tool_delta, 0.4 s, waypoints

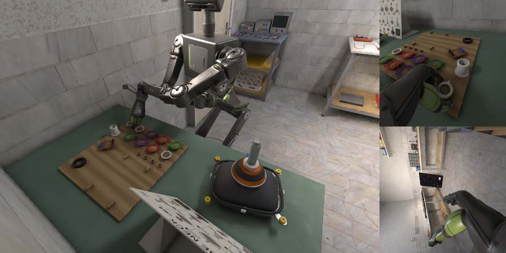R 260 476 864, 80 -34 50, 59 59 -55, 96, tips 15 -12 123, 21 106 124, 4 106 125, -13 107 122, -28 104 102. L -366 618 828, -49 86 -10, -21 0 98, 38, tips 15 -10 124, 15 -83 126, 6 -43 74, -10 -40 67, -21 -39 60. Base. Camera 650, -2 62 78, 100 3 0

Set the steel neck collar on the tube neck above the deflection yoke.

R500500500t500500500 L498499500500500500501t500500500i500500500m500500500r500500499l500500500 B500500500
